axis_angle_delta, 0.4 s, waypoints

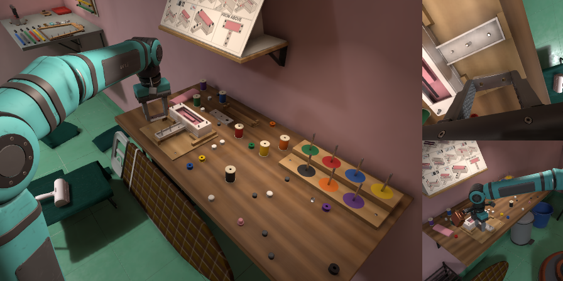R 592 391 68, 0 1 -100, -97 24 0, 56. Camera 214 -334 588, 51 59 -63, 74 -67 -3

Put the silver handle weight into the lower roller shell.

position: -0.7 -6.2 0.3; rotation: -0.04 0.01 1.00 11.3; gripper: 4.8
